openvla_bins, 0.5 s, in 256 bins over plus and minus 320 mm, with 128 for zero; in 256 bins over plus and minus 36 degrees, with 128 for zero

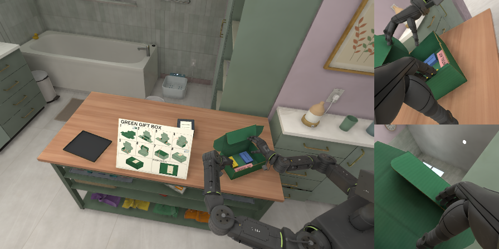R 379 125 1238, -49 -1 87, -28 -95 -17, 75, tips 13 -5 105, 18 84 105, 3 82 105, -10 84 102, -24 84 88. L 211 254 1174, 1 67 75, -87 38 -32, 81, tips 13 11 103, 18 -89 104, 4 -90 105, -11 -90 102, -23 -87 86. Base. Camera 1074, 8 -71 -70

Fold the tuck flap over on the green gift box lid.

136 135 114 120 129 119 255 128 125 128 128 130 128 128 132 128 128 130 128 128 129 127 128 128 128 128 128 128 255 128 128 128 128 128 128 128 128 128 128 128 128 128 128 128 128 128 128
